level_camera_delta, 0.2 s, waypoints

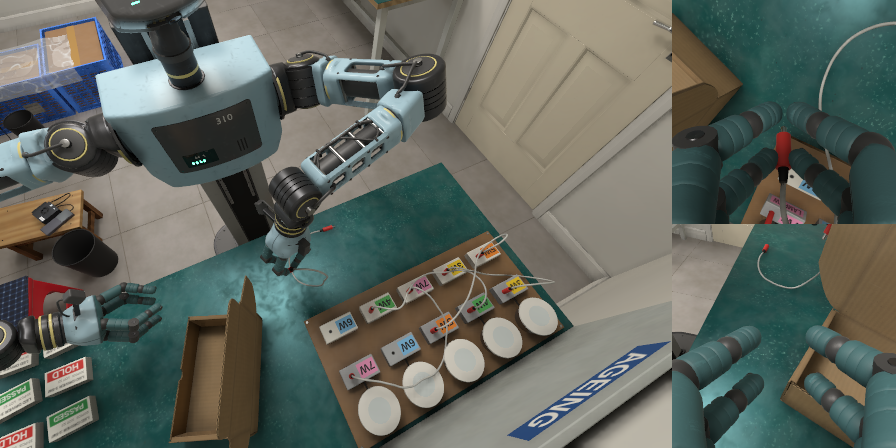R -361 645 152, 77 49 41, 55 -18 -82, 28, tips 19 -22 131, 19 22 131, -19 22 131, -19 -22 131. L -100 646 247, -19 97 -16, 66 25 71, 2, tips 19 9 131, 19 -9 131, -19 -11 132, -19 11 132. Base. Camera 816, 2 88 47, 100 -2 0

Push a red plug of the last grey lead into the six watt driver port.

R500500500500500500501i500500500m500501500r500499500 L551520464493515478499i500500500m500520491r500480490 B500500500
